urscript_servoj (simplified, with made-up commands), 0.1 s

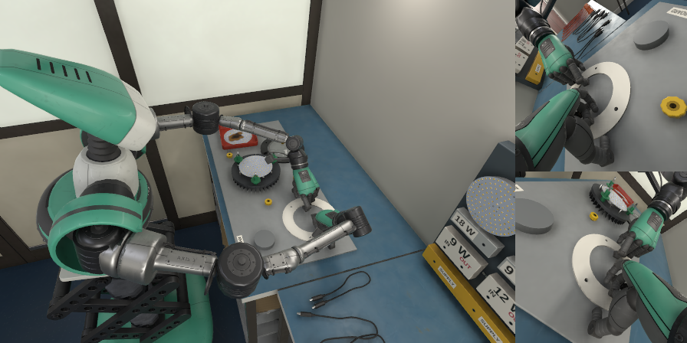R joints 91 28 -78 45 115 -80 -84, 639 -164 805, 1 1 -100, -9 100 1, 30, tips 16 16 107, 16 78 107, 6 44 74, -10 40 66, -21 39 60. L joints 95 16 -90 55 114 -60 -55, 626 -12 804, 1 1 -100, -9 100 1, 29, tips 16 -16 107, 16 -77 107, 6 -44 74, -10 -40 66, -21 -39 60. Torso joints 167. Base. Camera 296 -664 1605, 19 72 -67, 96 -27 -1
right: servoj([1.5797, 0.4871, -1.3590, 0.7874, 2.0056, -1.4008, -1.4589])
right: rq_move(176)
right: set_thumb([0.016, 0.016, 0.107])
right: set_index([0.016, 0.078, 0.107])
right: set_middle([0.006, 0.044, 0.074])
right: set_ring([-0.010, 0.040, 0.066])
right: set_little([-0.021, 0.039, 0.060])
left: servoj([1.6604, 0.2859, -1.5714, 0.9669, 1.9930, -1.0432, -0.9598])
left: rq_move(177)
left: set_thumb([0.016, -0.016, 0.107])
left: set_index([0.016, -0.077, 0.107])
left: set_middle([0.006, -0.044, 0.074])
left: set_ring([-0.010, -0.040, 0.066])
left: set_little([-0.021, -0.039, 0.060])
set_torso([0.167])
set_base([0.000, 0.000, 0.0000])

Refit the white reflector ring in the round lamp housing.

right: servoj([1.5792, 0.4843, -1.3590, 0.7826, 2.0061, -1.4013, -1.4615])
right: rq_move(196)
right: set_thumb([0.016, 0.021, 0.106])
right: set_index([0.016, 0.073, 0.107])
left: servoj([1.6597, 0.2841, -1.5723, 0.9636, 1.9923, -1.0439, -0.9609])
left: rq_move(199)
left: set_thumb([0.017, -0.022, 0.107])
left: set_index([0.016, -0.072, 0.108])
left: set_ring([-0.010, -0.041, 0.066])
left: set_little([-0.021, -0.039, 0.059])
set_base([0.000, 0.000, 0.0003])
